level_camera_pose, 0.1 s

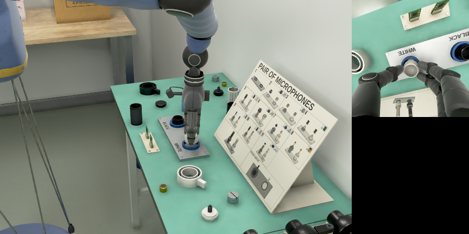R 48 719 1198, -3 100 -3, 6 3 100, 33, tips 0 -29 177, 15 27 178, -15 27 178. Base. Camera 1576, 0 48 88, 100 0 0
R512680549497600497506503600033t500500500i500500500m500500500 B500500500

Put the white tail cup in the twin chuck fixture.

R512681549496600496506504600018t500510497i500493498m500493498
